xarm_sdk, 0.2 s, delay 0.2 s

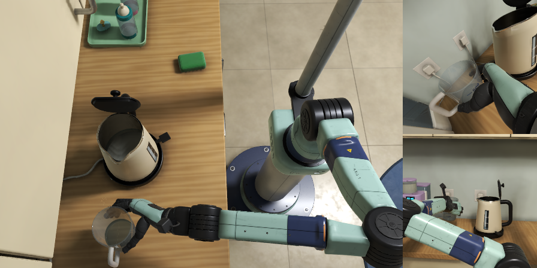R 320 -564 139, 47 -74 -48, -86 -51 -6, 82, tips 15 -2 125, 21 95 125, 4 95 125, -13 92 122, -28 93 108. Camera 438 -359 1082, -37 1 -93, 1 100 0
arm.set_servo_cartesian([320.1, -563.8, 139.4, -172.6, -60.8, -65.9])
arm.set_gripper_position(727)
arm.move_thumb(15.4, -2.1, 124.7)
arm.move_index(20.6, 94.9, 125.4)
arm.move_middle(4.2, 95.1, 125.2)
arm.move_ring(-12.9, 91.6, 121.7)
arm.move_little(-28.1, 92.9, 107.5)

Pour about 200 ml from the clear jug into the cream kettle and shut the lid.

arm.set_servo_cartesian([343.4, -563.5, 68.8, -179.6, -60.1, -55.4])
arm.set_gripper_position(598)
arm.move_thumb(15.3, 29.8, 124.7)
arm.move_index(19.9, 79.2, 126.6)
arm.move_middle(4.9, 84.1, 125.1)
arm.move_ring(-11.9, 86.6, 121.7)
